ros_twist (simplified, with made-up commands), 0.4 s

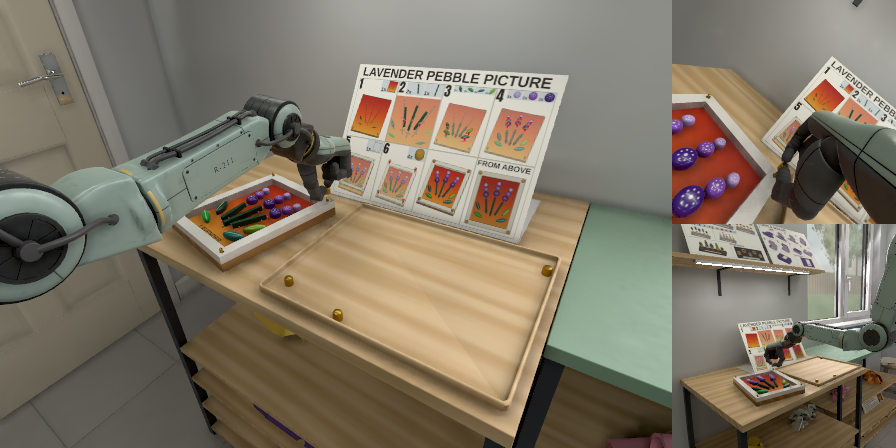R 693 -72 58, 22 -2 -97, 97 -8 23, 1, tips 22 41 128, 25 70 131, 8 53 78, -14 50 69. Base. Camera 50 -395 416, 77 37 -52, 40 -91 -6

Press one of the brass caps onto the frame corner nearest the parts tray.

twist: {linear: {x: -0.001, y: 0.000, z: -0.005}, angular: {x: 0.00, y: 0.00, z: 0.00}}
gripper: {position: 0.000}
thumb: {thumb_x: 0.000, thumb_y: 0.000, thumb_z: 0.000}
index: {index_x: 0.000, index_y: 0.000, index_z: 0.000}
middle: {middle_x: 0.000, middle_y: 0.000, middle_z: 0.000}
ring: {ring_x: 0.000, ring_y: 0.000, ring_z: 0.000}
cmd_vel: {linear: {x: 0.000, y: 0.000}, angular: {z: 0.000}}
